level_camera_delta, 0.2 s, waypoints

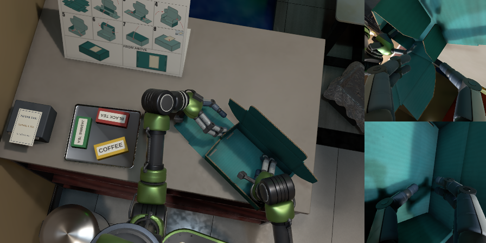R 261 1334 258, 14 74 66, 38 -65 66, 32, tips 0 -23 144, 12 26 147, -12 26 147. L 129 1267 388, 82 43 -37, 13 48 87, 59, tips 0 39 146, 12 -37 147, -12 -37 147. Base. Camera 1365, 0 96 29, 100 0 0

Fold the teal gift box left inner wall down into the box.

R501506501500500500517t500483503i500500500m500500500 L486520546479478530501t500500500i500499500m500500500 B500500500
